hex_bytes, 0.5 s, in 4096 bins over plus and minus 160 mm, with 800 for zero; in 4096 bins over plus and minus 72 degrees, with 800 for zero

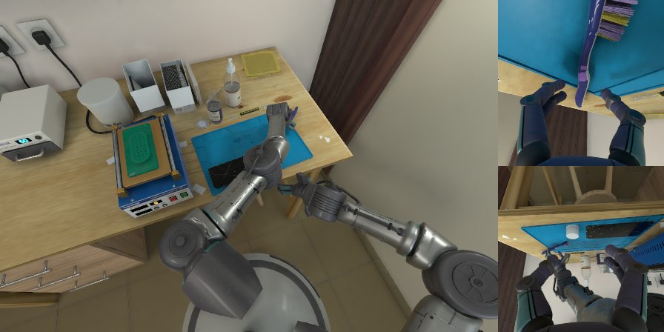R 114 543 273, -25 72 64, -93 1 -38, 52, tips 0 -32 96, 8 32 97, -8 31 96. L 139 636 560, 29 83 48, -86 0 52, 39, tips 0 28 96, 8 -23 97, -8 -21 97. Camera 665, 0 86 51, 100 0 0

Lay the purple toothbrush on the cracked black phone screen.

8008008008008008005E480080080080080080080080080082880B8857F780D7FABE880079D80080085A801800848801
